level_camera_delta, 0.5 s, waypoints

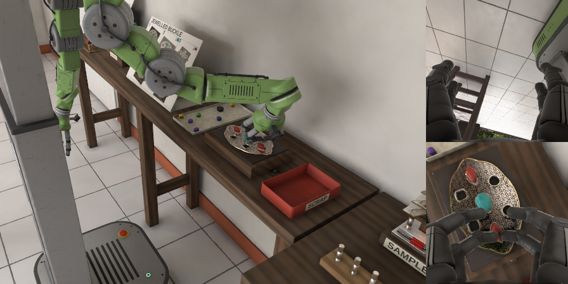R 168 616 1030, -11 84 53, 98 0 21, 27, tips 18 -22 131, 18 21 131, -18 12 128, -18 -6 125. L -649 885 1360, -33 93 -12, 72 17 -67, 126, tips 18 74 147, 18 -74 147, -18 -74 147, -18 74 147. Base. Camera 1478, 2 53 85, 100 -3 0

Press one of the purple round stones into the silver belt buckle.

R435459572499527501499t500500500i500500500m500508503r500485505 L499501500500500500500r500500500 B500500500
